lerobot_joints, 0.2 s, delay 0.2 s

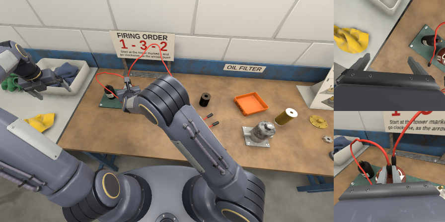R joints -57 70 -20 85 51 -30 -30, 582 218 128, 86 31 -41, 33 -94 -1, 15. L joints 24 22 -9 76 -13 64 -6, 468 518 209, 14 6 -99, 40 -92 0, 110. Torso joints 559. Base. Head 0 56. Camera 43 3 700, 55 0 -83, 0 -100 0
{"right_j1.pos": -57.1, "right_j2.pos": 69.7, "right_j3.pos": -19.5, "right_j4.pos": 84.9, "right_j5.pos": 50.8, "right_j6.pos": -29.6, "right_j7.pos": -29.6, "right_grip.pos": 13, "left_j1.pos": 24.1, "left_j2.pos": 22.1, "left_j3.pos": -9.2, "left_j4.pos": 75.5, "left_j5.pos": -13.2, "left_j6.pos": 63.5, "left_j7.pos": -6.0, "left_grip.pos": 100, "t1.pos": 558.8, "forward.pos": 0.0, "left.pos": 0.0, "turn_left.pos": 0.0, "pan.pos": 0.0, "tilt.pos": 56.4}

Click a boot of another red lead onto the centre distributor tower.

{"right_j1.pos": -57.3, "right_j2.pos": 69.7, "right_j3.pos": -19.7, "right_j4.pos": 84.6, "right_j5.pos": 51.1, "right_j6.pos": -29.5, "right_j7.pos": -30.0, "right_grip.pos": 23, "left_j1.pos": 24.1, "left_j2.pos": 22.0, "left_j3.pos": -9.2, "left_j4.pos": 75.7, "left_j5.pos": -13.2, "left_j6.pos": 63.4, "left_j7.pos": -6.1, "left_grip.pos": 100, "t1.pos": 559.2, "forward.pos": -0.1, "left.pos": 0.0, "turn_left.pos": 0.0, "pan.pos": 0.1, "tilt.pos": 56.3}
